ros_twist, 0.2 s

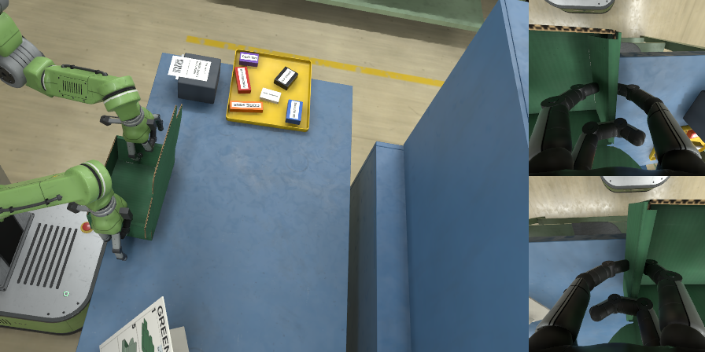R 398 -133 868, 17 1 -98, 1 100 1, 3, tips 19 11 138, 18 30 151, -18 -21 98, -18 -57 147. L 406 131 872, 18 13 -97, 2 99 14, 16, tips 19 0 143, 18 -32 144, -18 22 97, -18 57 146. Base. Camera 641 -627 2064, 6 52 -85, 99 11 13

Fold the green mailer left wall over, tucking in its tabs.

right_twist: {linear: {x: 0.000, y: 0.000, z: 0.000}, angular: {x: 0.00, y: 0.00, z: 0.00}}
right_gripper: {position: 0.000}
right_thumb: {thumb_x: 0.000, thumb_y: 0.000, thumb_z: 0.000}
right_index: {index_x: 0.000, index_y: 0.000, index_z: 0.000}
right_middle: {middle_x: 0.000, middle_y: 0.000, middle_z: 0.000}
right_ring: {ring_x: 0.000, ring_y: 0.000, ring_z: 0.000}
left_twist: {linear: {x: 0.002, y: 0.001, z: 0.021}, angular: {x: -0.09, y: -0.03, z: -0.01}}
left_gripper: {position: 0.001}
left_thumb: {thumb_x: 0.000, thumb_y: 0.000, thumb_z: 0.000}
left_index: {index_x: 0.000, index_y: 0.000, index_z: 0.000}
left_middle: {middle_x: 0.000, middle_y: 0.001, middle_z: 0.005}
left_ring: {ring_x: 0.000, ring_y: 0.000, ring_z: 0.000}
cmd_vel: {linear: {x: 0.000, y: 0.000}, angular: {z: 0.00}}
